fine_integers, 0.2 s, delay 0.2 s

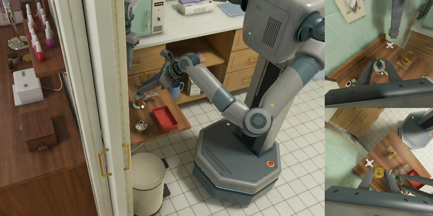R 674 -283 1020, 0 0 -100, -47 88 0, 40. L 658 -149 974, 48 -55 -69, -75 -66 0, 44. Camera 1185 729 1858, -42 -58 -70, -83 55 5
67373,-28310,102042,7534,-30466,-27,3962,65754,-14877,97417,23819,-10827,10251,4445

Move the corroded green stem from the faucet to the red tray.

67421,-31469,101368,7012,-30578,-50,44,67177,-16349,95955,23782,-10784,10342,4445
